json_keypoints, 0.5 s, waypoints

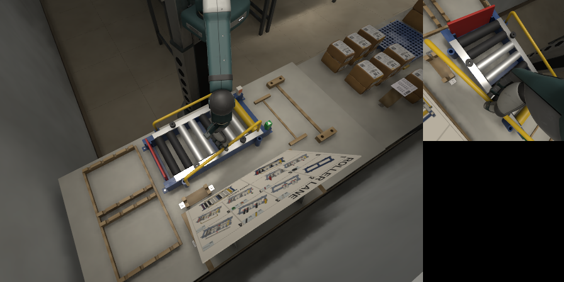R 560 -398 177, 60 -1 -80, -80 2 -60, 7, tips 16 34 124, 21 56 126, 4 56 125. Base. Camera 785 -641 902, -34 28 -90, 68 74 -3
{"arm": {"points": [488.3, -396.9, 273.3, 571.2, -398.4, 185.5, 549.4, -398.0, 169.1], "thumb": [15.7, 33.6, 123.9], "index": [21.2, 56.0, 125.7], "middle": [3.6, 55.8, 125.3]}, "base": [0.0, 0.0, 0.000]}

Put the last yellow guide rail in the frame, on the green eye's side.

{"arm": {"points": [489.7, -387.9, 266.7, 568.9, -400.6, 176.9, 553.1, -398.1, 164.9], "thumb": [16.2, 43.4, 120.4], "index": [20.6, 48.7, 123.1], "middle": [4.0, 51.0, 123.2]}}
